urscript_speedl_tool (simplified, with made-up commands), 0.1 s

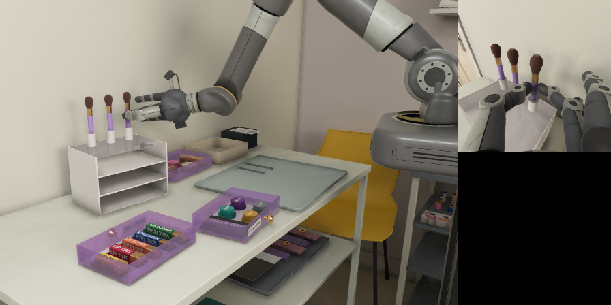R -281 223 1226, -97 21 12, 12 0 99, 7, tips 0 -17 175, 30 99 175, 0 14 178, -30 95 176. Base. Camera 460, 0 26 96, 100 -1 0

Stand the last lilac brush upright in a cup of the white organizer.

speedl(in_tool([0.000, 0.000, 0.000, 0.00, 0.00, 0.00]), a=5)
rq_move(238)
set_thumb([0.000, -0.011, 0.001])
set_index([0.000, 0.000, 0.000])
set_middle([0.000, 0.015, 0.004])
set_ring([0.000, 0.000, 0.000])
set_base([0.000, 0.000, 0.00])
